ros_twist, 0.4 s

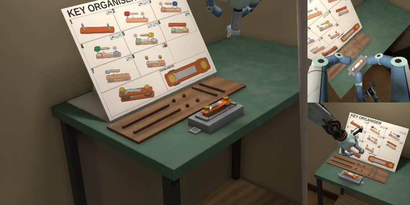R 396 -282 242, 49 -38 -79, -87 -30 -39, 40, tips 0 -28 133, 24 14 132, -24 14 132. Base. Camera -171 484 495, 67 -61 -43, -70 -71 -6

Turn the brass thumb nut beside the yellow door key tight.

finished: true
